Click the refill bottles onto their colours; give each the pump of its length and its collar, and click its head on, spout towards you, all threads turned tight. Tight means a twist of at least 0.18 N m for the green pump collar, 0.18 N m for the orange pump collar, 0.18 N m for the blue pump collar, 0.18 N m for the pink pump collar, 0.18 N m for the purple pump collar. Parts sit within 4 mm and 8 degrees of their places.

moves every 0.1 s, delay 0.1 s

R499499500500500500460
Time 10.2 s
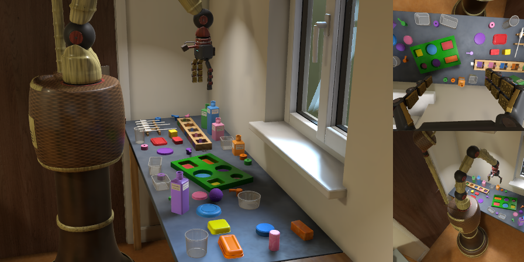C519 R507630786499600500465500594132e435484785

R506504504500501499460
R518512509500502499460
R530524514501503498500
R538535518501504497500
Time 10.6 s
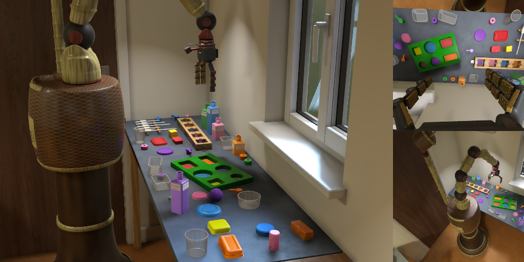C519 R512633789500600500467500594132e439486786

R542542519501505496460
R542543520501505495460
R541544519501505495460
R539544519501505495460
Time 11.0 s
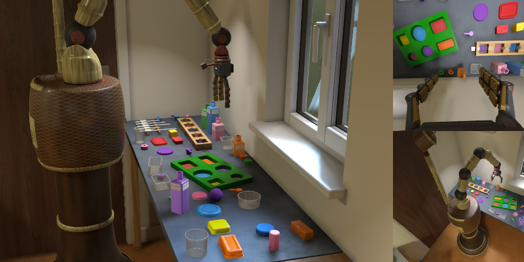C519 R530652797504600501474500597104e457501790

R535548517501505495464
R529552514501505495500
R519549509501503496500
R509540504
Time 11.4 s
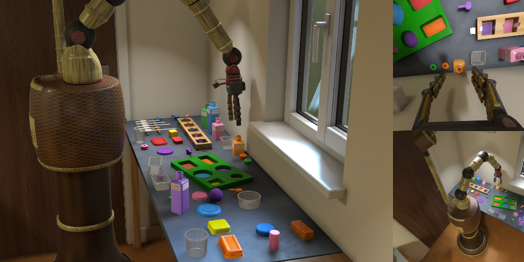C519 R544674804508600501481500598067e471520795

R502524501
R499508500
hold
hold
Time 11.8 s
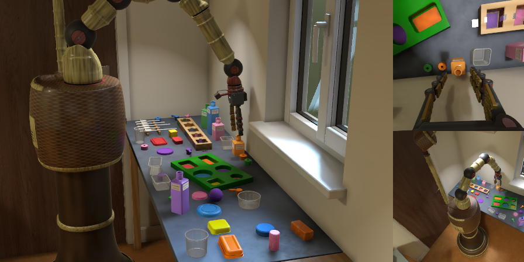C519 R546683805510599502481500598064e476530796

hold
hold
hold
hold
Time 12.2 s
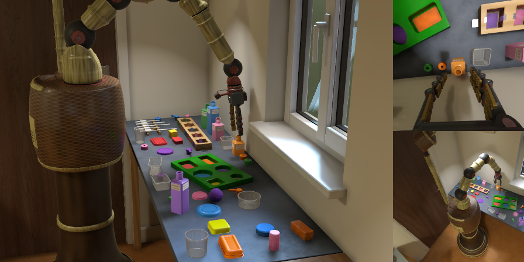C519 R546683805510599502481500598064e476530796

R498497500
hold
hold
hold
R500509499
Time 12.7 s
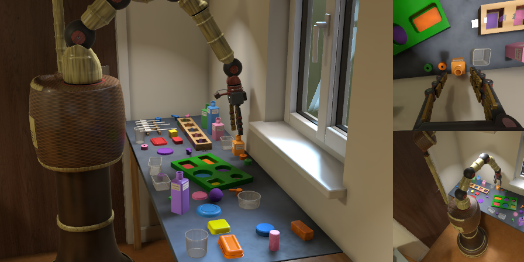C519 R546683805510599502481500598064e476529796

R500520499
R499528499
R500527500
R498525500
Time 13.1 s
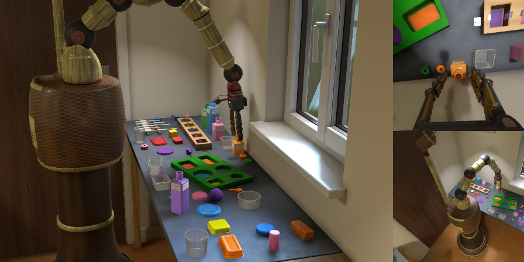C519 R546690805510599502481500598064e479535796

R499520500500500499473
R499511500
hold
hold
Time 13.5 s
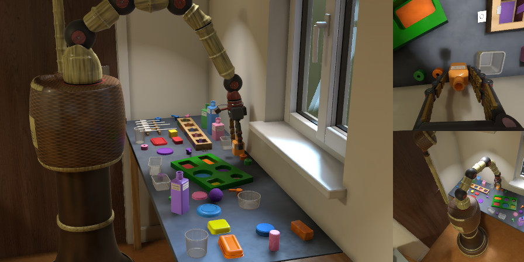C519 R546700805510599502481500598064e481543796

hold
hold
hold
hold
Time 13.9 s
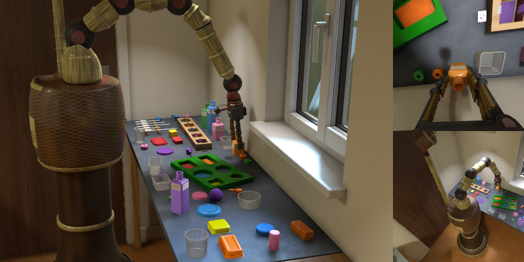C519 R546699805510599502481500598048e481543796

hold
hold
hold
hold
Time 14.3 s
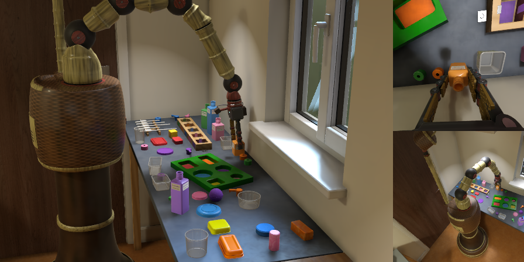C519 R546699805510599502481500598047e481543796

R497482502
R493465506
R483454517500499500500
R468458528
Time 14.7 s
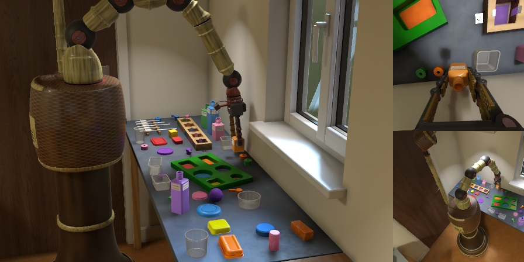C519 R546693806511599502481500598047e478537797

R459472539500499500500
R454487545500499501500
R452499549500499501500
R454502550
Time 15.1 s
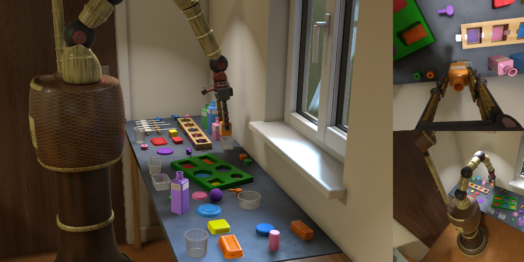C519 R529681820511599502480501598047e468522806

R456503551501499501500
R460502553501498501500
R462503556
R466503558501499500500
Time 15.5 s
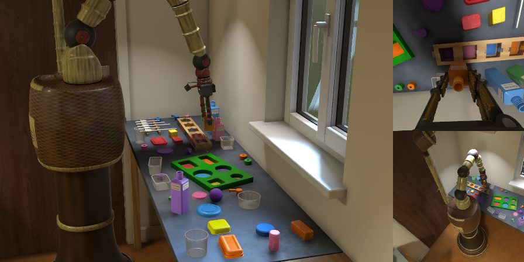C519 R511682841511599502478501598047e460520821

R470503560501499500500
R473503560501498500500
R474503560
R476503558
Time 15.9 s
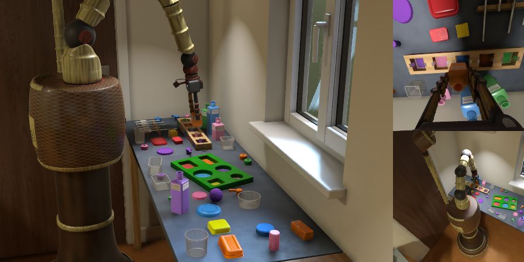C519 R497684867511599501476501597047e451522837

R481506546501499501500
R487509531
R494507515
hold
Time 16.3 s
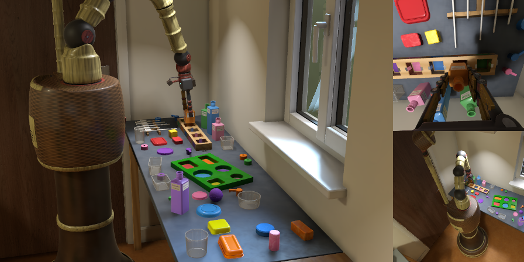C519 R489687887510599501475501597047e445527849

hold
R499498498
hold
hold
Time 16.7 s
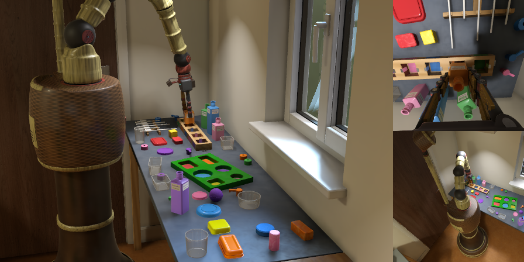C519 R489688888510599502475500597047e445527850

R500507498500500499500
R500515496500499498500
R499520495
R500520498501500499500
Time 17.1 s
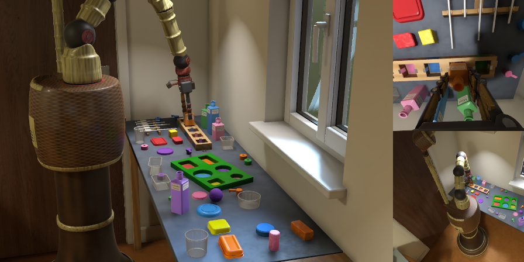C519 R489692887511599502474501597047e446530850

R500521499
R500518499
R499514499
hold
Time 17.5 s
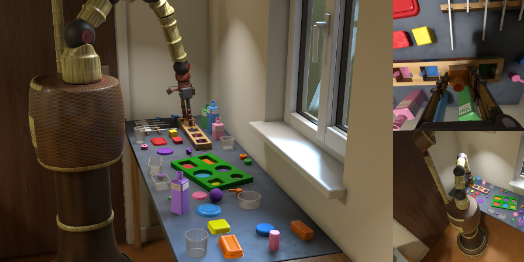C519 R489698887512599502474501597047e448536852

hold
R499507499
R499500499500500500512
R499499499
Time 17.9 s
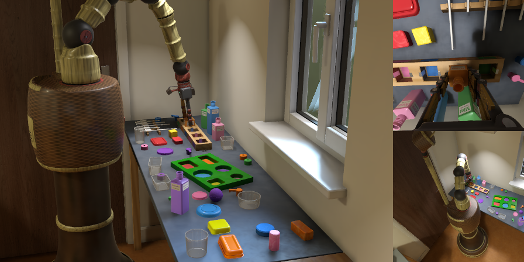C519 R489698887512599502474501597047e448536852

hold
hold
hold
R498496498
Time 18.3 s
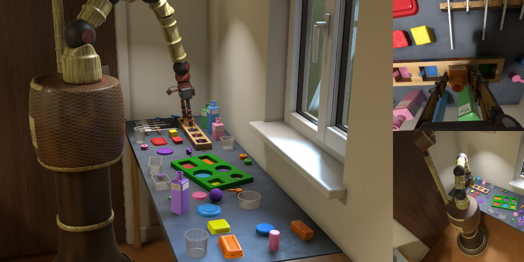C519 R489699887512599502474501597056e447536852

hold
hold
hold
hold
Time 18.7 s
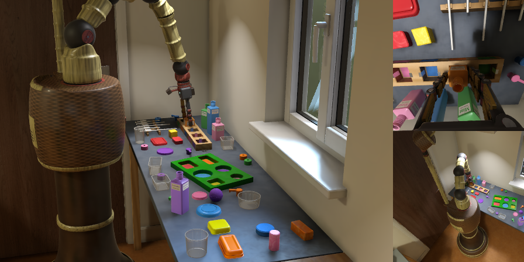C519 R489698887512599502474501597059e447535852

hold
hold
R499498498
hold
R500498498
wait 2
R499482499
R499464499500500500504
